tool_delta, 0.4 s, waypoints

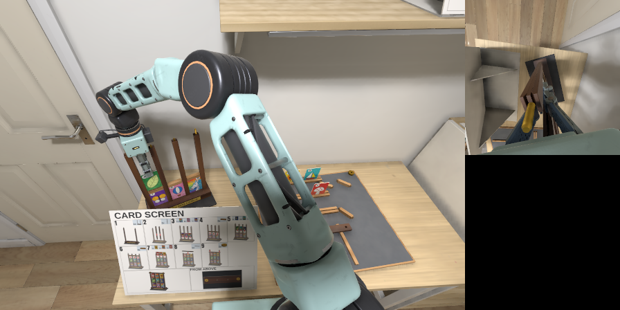R -285 586 488, 1 100 0, -43 0 90, 1. Base. Camera 830, 0 72 69, 100 0 0

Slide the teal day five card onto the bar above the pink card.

R500500500500500500521 B500500500
